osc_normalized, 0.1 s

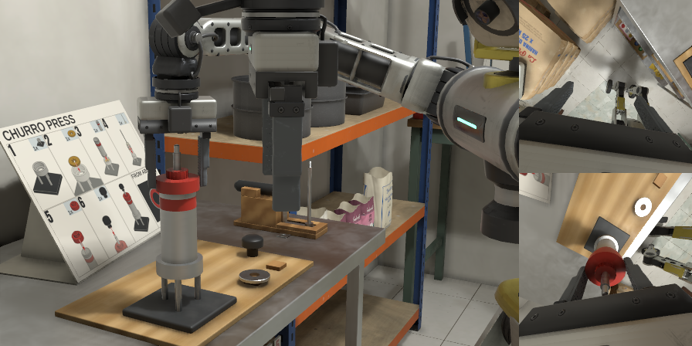R 504 -128 1021, 2 0 -100, -98 -18 -1, 64. L 390 334 1134, 0 0 -100, 0 -100 0, 110. Base. Camera 440 917 1275, -6 -97 -23, -100 6 0

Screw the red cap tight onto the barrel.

[0.000, 0.000, 0.000, 0.000, 0.000, -0.345, 0.01, 0.000, 0.000, 0.000, 0.000, 0.000, 0.000, -1.00, 0.000, 0.000, 0.000]
